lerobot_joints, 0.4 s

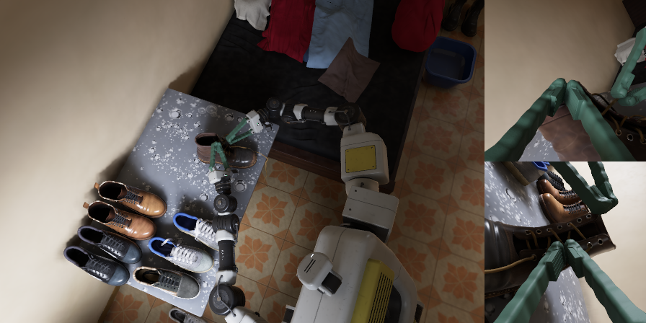R joints 117 73 -107 75 29 55 20, 708 -458 118, 52 85 -6, 30 -11 95, 0. L joints 108 -17 -83 56 12 -9 -161, 733 -385 188, 53 -85 8, -57 -42 -70, 0. Torso joints 209. Camera 352 135 1540, 17 -34 -93, -93 -38 -4
{"right_j1.pos": 116.7, "right_j2.pos": 73.2, "right_j3.pos": -106.9, "right_j4.pos": 75.3, "right_j5.pos": 28.8, "right_j6.pos": 55.3, "right_j7.pos": 19.7, "right_grip.pos": 0, "left_j1.pos": 107.6, "left_j2.pos": -16.8, "left_j3.pos": -83.5, "left_j4.pos": 55.7, "left_j5.pos": 11.6, "left_j6.pos": -9.4, "left_j7.pos": -161.4, "left_grip.pos": 0, "t1.pos": 208.8}

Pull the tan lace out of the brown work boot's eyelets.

{"right_j1.pos": 117.1, "right_j2.pos": 73.6, "right_j3.pos": -107.2, "right_j4.pos": 76.1, "right_j5.pos": 28.4, "right_j6.pos": 54.9, "right_j7.pos": 19.4, "right_grip.pos": 0, "left_j1.pos": 107.4, "left_j2.pos": -17.0, "left_j3.pos": -83.8, "left_j4.pos": 55.0, "left_j5.pos": 11.0, "left_j6.pos": -9.3, "left_j7.pos": -161.3, "left_grip.pos": 0, "t1.pos": 208.5}
